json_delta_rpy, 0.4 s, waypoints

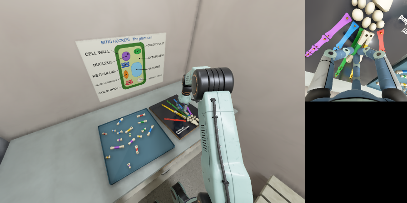R 443 -352 62, -3 1 -100, -4 100 1, 9, tips 0 -16 145, 9 7 144, -9 7 144. Base. Camera 53 164 646, 65 -41 -64, -53 -85 0

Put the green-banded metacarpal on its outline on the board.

{"arm": {"position": {"x": 0.5, "y": -3.7, "z": -5.6}, "rotation": {"roll": -0.4, "pitch": -0.1, "yaw": 0.2}, "grip": 0.00, "thumb": {"thumb_x": 0.0, "thumb_y": 2.9, "thumb_z": -1.6}, "index": {"index_x": -1.5, "index_y": -2.6, "index_z": -1.4}, "middle": {"middle_x": 1.6, "middle_y": -2.6, "middle_z": -1.4}}, "base": {"forward": -0.6, "left": -0.1, "turn_left": 0.0}}
